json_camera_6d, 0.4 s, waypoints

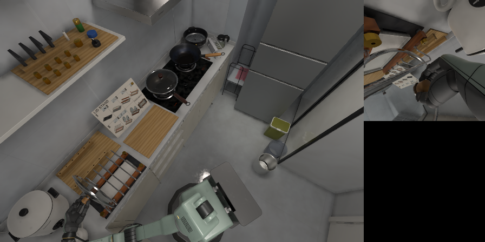R -574 479 1027, 47 -85 26, -73 -21 65, 27, tips 21 32 149, 31 76 149, 9 79 150, -14 52 68. Base. Camera 2106, -3 -50 -87
{"arm": {"position": [-0.574, 0.479, 1.027], "rotation": [0.495, 0.492, 0.716, -0.731, -0.209, 0.649], "gripper": 0.027, "thumb": [0.021, 0.032, 0.149], "index": [0.031, 0.076, 0.149], "middle": [0.009, 0.079, 0.150], "ring": [-0.014, 0.052, 0.068]}, "base": [0.000, 0.000, 0.000]}

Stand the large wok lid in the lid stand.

{"arm": {"position": [-0.572, 0.480, 1.030], "rotation": [0.500, 0.484, 0.718, -0.727, -0.216, 0.652], "gripper": 0.012, "thumb": [0.021, 0.065, 0.136], "index": [0.029, 0.061, 0.144], "middle": [0.008, 0.060, 0.141], "ring": [-0.014, 0.052, 0.068]}, "base": [0.000, 0.000, 0.000]}
